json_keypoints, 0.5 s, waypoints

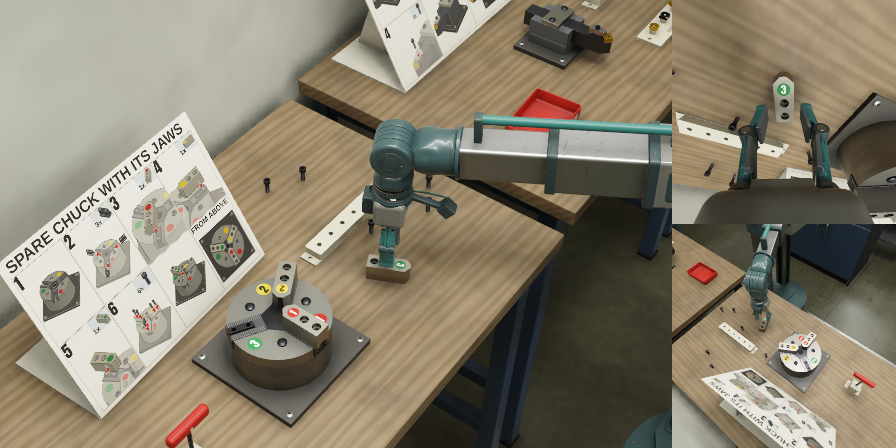R 358 -623 71, 0 0 -100, 90 43 0, 42. Base. Camera 1376 56 1390, -55 -43 -72, -61 79 -1
{"arm": {"points": [357.9, -622.6, 190.7, 330.1, -636.2, 70.7, 385.9, -609.4, 70.8]}, "base": [0.0, 0.0, 0.000]}

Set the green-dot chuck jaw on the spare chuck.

{"arm": {"points": [357.9, -622.8, 149.3, 330.6, -636.3, 29.2, 385.6, -609.6, 29.3]}}
